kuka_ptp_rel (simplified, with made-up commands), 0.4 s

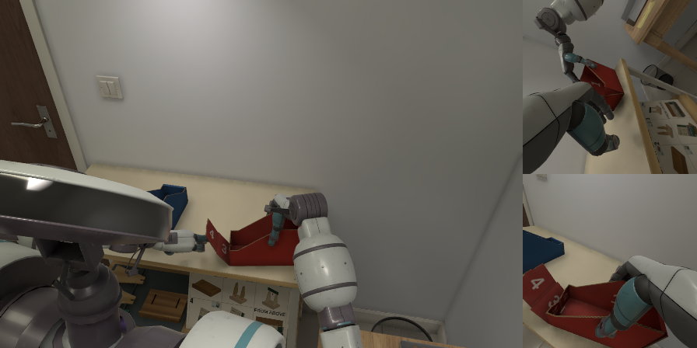R joints 43 19 -27 100 38 -74 21, 727 -19 955, -6 32 -94, 95 32 5, 84, tips 20 5 155, 30 109 155, 6 110 155. L joints 72 67 -95 117 8 -20 23, 616 218 883, 58 6 -82, -35 92 -18, 36, tips 22 -30 153, 30 -86 154, 6 -86 154. Torso joints 542. Base. Camera -170 -314 1913, 74 27 -62, 34 -94 0

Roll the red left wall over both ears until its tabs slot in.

R: PTP_REL {A1 0.06, A2 0.02, A3 0.02, A4 0.07, A5 0.01, A6 -0.04, A7 0.02}
R: GRIP(69.2)
L: PTP_REL {A1 18.25, A2 -3.87, A3 -16.47, A4 -3.96, A5 24.33, A6 8.60, A7 -8.01}
